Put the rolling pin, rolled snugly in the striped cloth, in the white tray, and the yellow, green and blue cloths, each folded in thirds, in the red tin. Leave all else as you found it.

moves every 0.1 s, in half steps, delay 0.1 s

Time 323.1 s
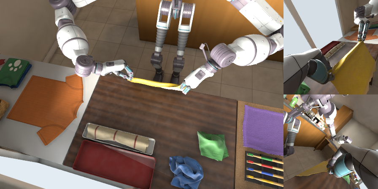C562 R473714389546588491587457523000t520553653i531566656m506561655e383664485 L547714368474596508567512573000t521452654i531438655m505442653e682693426

R491524468 L493526467503484498500
R489524469 L494526469503484498500
R489526469 L494526469505484497500
R490526471 L492526470505484497500
R489526469 L494526469505484497500
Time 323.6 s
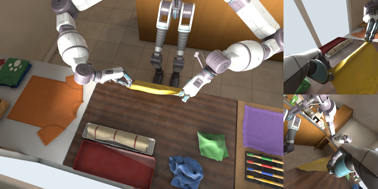C562 R471720381546588491587457523000t520553653i531566656m506561655e386667478 L545721360475596509557507582000t521452654i531438655m505442653e675698423

R491524468e513508474 L493524467503484498500
R490526467e513506474 L492526466505482497500
R490526467e515508473 L492528466505482497500
R489530465e518512471 L491530464507482496500
R489530465e518512471 L491532464507482496500
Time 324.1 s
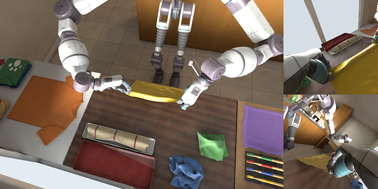C562 R469726374546588491587457523000t520553653i531566656m506561655e389669473 L543726353475596510546502589000t521452654i531438655m505442653e670703421

R489530465e519514473 L491530464509482495500
R490528467e519512473 L492530466509484495500
R491524468 L493524467507486496500
R491526473 L493526472505486497500
R493520476 L495520475505488497500
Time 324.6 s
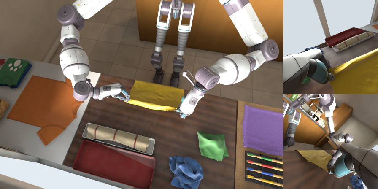C562 R466733366546588491587457523000t520553653i531566656m506561655e394673465 L540734344477596515533494594000t521452654i531438655m506442653e661707416

R493514483 L496514481502492496500
R497508490 L498506489501496497500
hold
hold
R498498501
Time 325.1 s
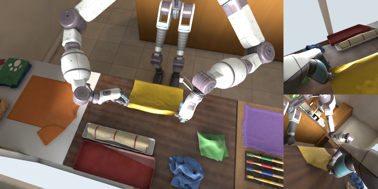C562 R465736362546588491587457523000t520553653i531566656m506561655e397675462 L539737341477596516527491596000t521452654i531438655m506442653e657709415

hold
hold
hold
hold
hold
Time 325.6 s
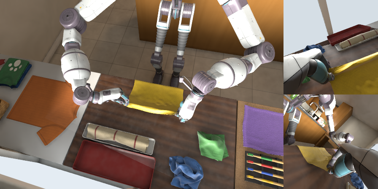C562 R465736362546589491588457523000t520553653i531566656m506561655e397675462 L539737341477596515527491596000t521452654i531438655m506442653e657709415

hold
hold
hold
hold
hold
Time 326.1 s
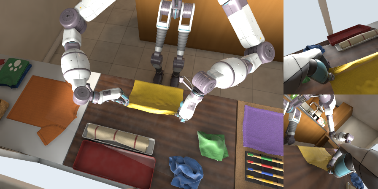C562 R465736362546589491588457523000t520553653i531566656m506561655e397675462 L539737341477596515527491596000t521452654i531438655m506442653e657709415

hold
hold
hold
hold
hold
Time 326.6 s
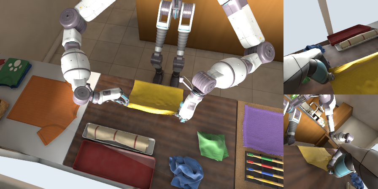C562 R465736362546589491588457523000t520553653i531566656m506561655e397675462 L539737341477596515527491596000t521452654i531438655m506442653e657709415

R497502495 L499504494
R495506487 L496508486502500499500
R492510479 L494510478504500500500
R492512474 L494512473e487496485
R492514474e517500477 L496514472503500498500
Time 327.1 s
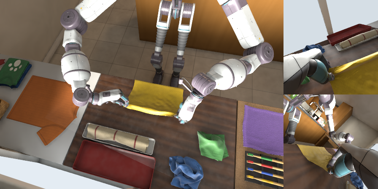C562 R464737360546588491587457523000t520553653i531566656m506561655e398676460 L539738339478596517527490596000t521452654i531438655m506442653e655709414

R492514474 L496514472503500498500
R492510474 L494510473
R493512476 L494512473502498499500
R493510481 L495512480502500499500
R495508484 L497508483502500499500
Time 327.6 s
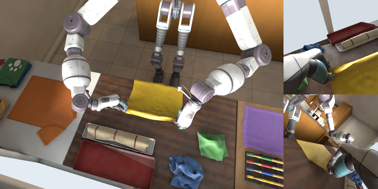C562 R463741353546588491587457523000t520553653i531566656m506561655e404677453 L537742331478596519526486596000t521452654i531438655m505442653e650709410

L499504491
hold
L500498500500500500500
R498500501
hold
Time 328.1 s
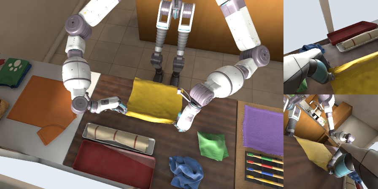C562 R462742351546588491587457523000t520553653i531566656m506561655e405678452 L536743330479596520527486595000t521452654i531438655m505442653e649709409

L502500499
hold
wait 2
R502490508 L503492510495500499500
R504482519 L506482518489500497500
R506476527 L507474528483500498500
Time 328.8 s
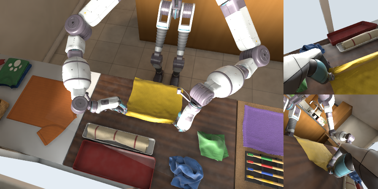C562 R462742351546589491588457523000t520553653i531566656m506561655e405678452 L537742330479596519527487595000t521452654i531438655m505442653e650709410

R506478531e473484529 L508474534481502499500
R507484533e475486528 L510482538481502499500
R507490533e477490532 L511490535482500501500
R507496533e480496530 L511498535485500502500
R508500534e480498530 L511502535484500505500
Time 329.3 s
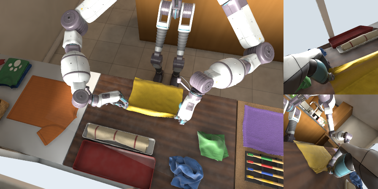C562 R465737359545589490588458523000t520553653i531566656m506561655e398675460 L539737338479598503527503596000t521452654i531438655m506442653e659710417

R509502536e480500530 L512502537484500505500
R508502537e481500532 L513504539484500505500
R508502537e483498531 L511502540484500505500
R507502535e483498531 L511504540484500505500
R508504534e484500528 L510506538486502504500
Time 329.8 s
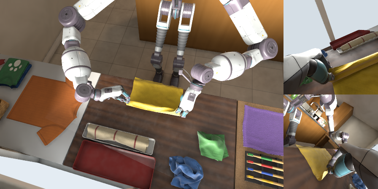C562 R467737367545589490588458523000t520553653i531566656m506561655e394675466 L541738346476597491526516595000t521452654i531439655m506443653e666711424

R507506533e485500527 L511508535486502504500
R507510533e487500526 L510512533486500504500
R507516533 L510518533486500504500
R507524533 L508524534486500504500
R506526531 L510528533486500504500
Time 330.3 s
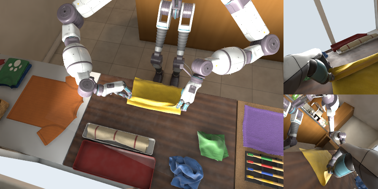C562 R469740375545589490588458523000t520553653i531566656m506561655e391675472 L543740354472594479526528593000t521452654i531439654m506443653e672713434

R508528530 L509530532486500504500
R507528528 L510530529488500503500
R506524522 L507526524489500502500
R503518517 L504520519492500502500
R502510511 L503512510e507500512
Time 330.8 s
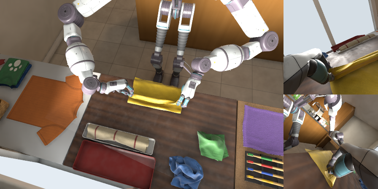C562 R471747382546588490588457523000t520553653i531566656m506561655e390678478 L545747361470590469524539589000t521452654i531439654m506443653e677718446

hold
L503500501
hold
hold
L500500500
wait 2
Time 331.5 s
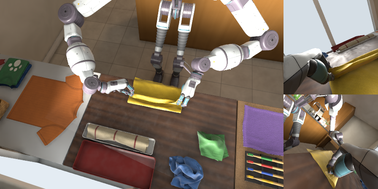C562 R471748383546588491587457523000t520553653i531566656m506561655e390679478 L546748362469589468524540588000t521452654i531439654m506443653e677718446

hold
R497488495e498488497 L499488491503500498500
R495476487e499486494 L497476483507500496500
R493462481e498478489 L495464475511500496500
R494460478 L494460473514500496500
R492456474 L495456471516500495500
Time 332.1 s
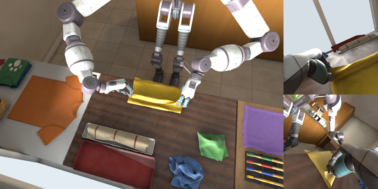C562 R470743380546589491588457523000t520553653i531566656m506561655e390676477 L545744359471592473525535590000t521452654i531439654m506443653e676716441

R491460473 L494458469516500495500
R491466473 L493464467516500495500
R491474468 L492474466518500494500
R490488467 L492486463518500494500
R489496465e514496471 L490496459518500494500
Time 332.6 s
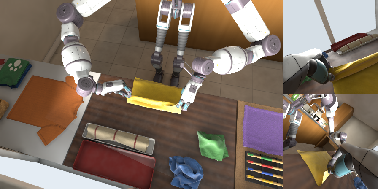C562 R468735372546588491587457523000t520553653i531566656m506561655e392674471 L543735351475596487526519595000t521452654i531439655m506443653e669711427

R488502463e515498470 L489502458518500494500
R489504460e519500468 L489504453519500493500
R488506459e522504466 L489506453520500495500
R488506459e522502466 L489506453518500494500
R489510460e522504466 L491512457516500495500
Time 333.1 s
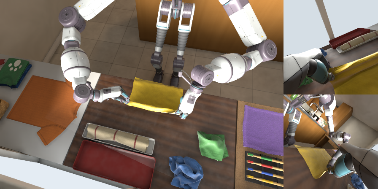C562 R466736363546588491587457523000t520553653i531566656m506561655e395674464 L540736342478598502527504596000t521452654i531438655m506442653e662710419

R490514462e523506468 L491514461511500496500
R489522465e526510469 L492522463510500497500
R490528467e528512468 L492528463510500497500
R491536468 L492536463510500497500
R490536471 L493538467508500498500
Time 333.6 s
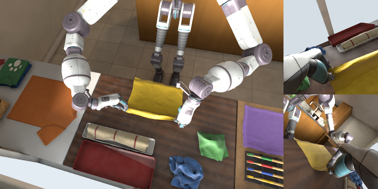C562 R463741354546588491587457523000t520553653i531566656m506561655e402676455 L537741333481598512527494596000t521452654i531438655m505442653e653709412

R492530474 L494532473506500499500
R493522481 L496524481503500498500
R497514490 L498514489
Le500494496
hold
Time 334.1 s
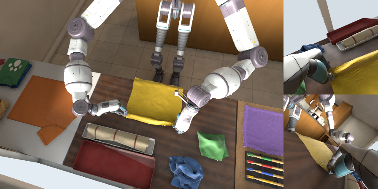C562 R462747349546588491587457523000t520553653i531566656m506561655e408680449 L536748328482597516527490596000t521452654i531438655m505442653e648711410

R498500501
L503500498502500499500
hold
hold
hold
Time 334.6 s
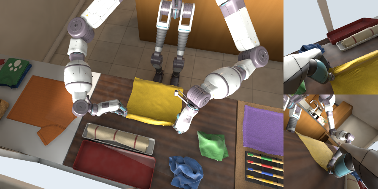C562 R462747349546588491587457523000t520553653i531566656m506561655e408680449 L536748328483597516527489596000t521452654i531438655m505442653e648710409

R502496511 L506496510494500501500
R506490522 L509492523490500503500
R507488533e471488530 L510488533486500504500
R508486537 L510486538484500505500
R508490537 L511490540482500506500
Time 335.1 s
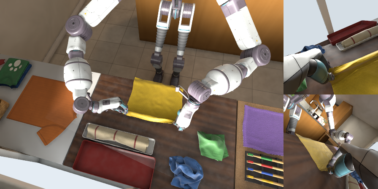C562 R463745354545589491588458523000t520553653i531566656m506561655e403679454 L537745333480598507527498596000t521452654i531438655m505442653e654711414

R507496535 L513496539484500505500
R508498534 L512500537486500504500
R508500534 L509500536486500504500
R508500534 L510500538486500504500
R507500535e479492528 L510500538486500504500
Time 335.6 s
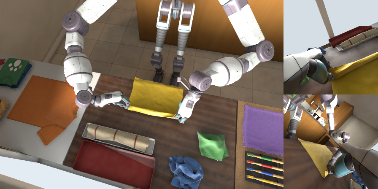C562 R465745362545589491588458523000t520553653i531566656m506561655e399679461 L539745341477597496526511596000t521452654i531439655m505442653e661713421

R508498534 L512500537486502504500
R508498534 L511502535484502505500
R508500534 L512502537484500505500e533502537
R508500537 L510504538486500504500
R509504539 L511506540485500502500
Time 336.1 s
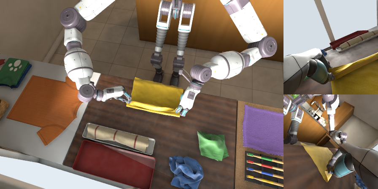C562 R467745370545589491588458523000t520553653i531566656m506561655e395678467 L542745349473595483526524594000t521452654i531439654m506442653e668715430

R510508538 L512510541483500503500
R509512539e485498527 L511514542484500505500
R509512536e487496526 L511514540484500505500
R506510531e490498522 L509512532486500504500
R507508524e492500518 L508510526489502502500
